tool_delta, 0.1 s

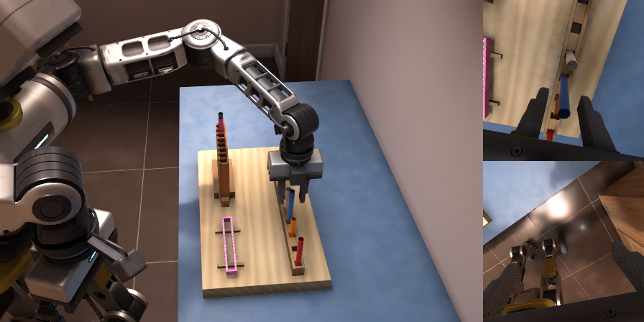R -187 554 355, 0 100 0, -26 0 -97, 110. L 115 803 791, 0 100 0, 100 0 9, 36. Base. Camera 1754, 0 66 75, 100 0 0

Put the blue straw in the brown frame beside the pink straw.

L501500500500500500475 B500500500
